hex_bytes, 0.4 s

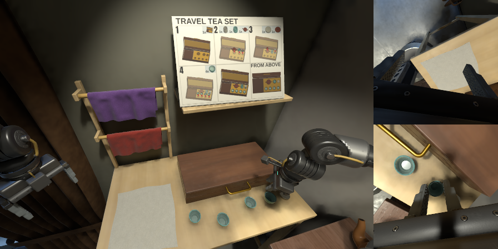R 354 552 334, -6 96 27, 40 -22 89, 28. L -406 419 219, 0 100 0, 45 0 89, 110. Base. Head -14 35. Camera 680, 0 58 81, 100 0 0

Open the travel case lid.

96774683C7EA80E53BBF3800800800800800800000800800800800800
